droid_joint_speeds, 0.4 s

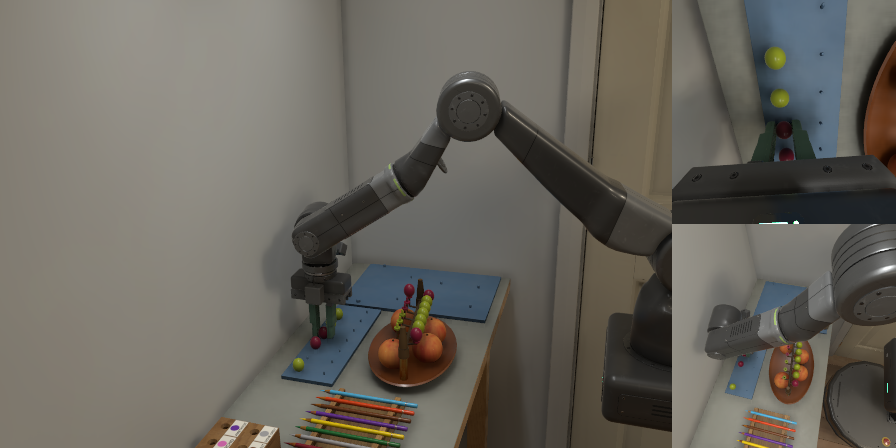R joints -11 62 60 0 58 100, 697 58 25, 0 1 -100, -100 -1 0, 20. Torso joints 457. Camera 183 1209 703, 36 -87 -34, -93 -37 -5

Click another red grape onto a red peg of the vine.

[0.00, -0.13, 0.00, 0.00, 0.13, -0.01, 1.00, 0.000]
